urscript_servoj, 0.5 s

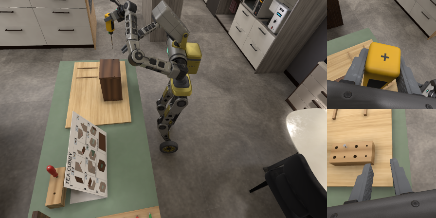R joints 37 83 -52 125 50 -39 -142, 464 -298 992, 70 23 -67, 31 -95 0, 29. L joints 109 7 -54 80 -115 88 37, 517 -62 1391, 70 -43 -56, -53 -85 0, 42. Torso joints 463. Base. Camera 297 1195 2019, -12 -63 -77, -99 6 11
servoj([0.6420, 1.4512, -0.9073, 2.1814, 0.8649, -0.6812, -2.4806]) # right
rq_move(189) # right
servoj([1.8937, 0.1266, -0.9438, 1.3904, -2.0142, 1.5389, 0.6541]) # left
rq_move(158) # left
set_torso([0.463])
set_base([0.000, 0.000, 0.0000])

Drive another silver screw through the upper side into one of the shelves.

servoj([0.6403, 1.4508, -0.9081, 2.1821, 0.8599, -0.6812, -2.4770]) # right
servoj([1.8344, 0.4446, -0.8451, 1.6627, -1.9283, 1.6649, 0.6581]) # left
rq_move(181) # left
